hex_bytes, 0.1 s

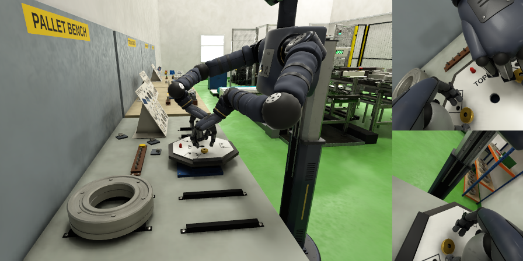R 18 356 1022, 0 100 0, 99 0 -14, 41, tips 15 19 124, 24 75 126, 6 75 125, -10 40 66, -22 39 60. L 32 359 882, 0 100 0, 100 0 7, 41, tips 15 -19 125, 23 -74 126, 7 -75 126, -10 -40 66, -21 -39 59. Base. Camera 463, 0 32 95, 100 0 0

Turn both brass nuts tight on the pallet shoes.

80080080080080080092C800800800800800800800800800800800800800800800800800800800800800939800800800800800800800800800800800800800800800800800800
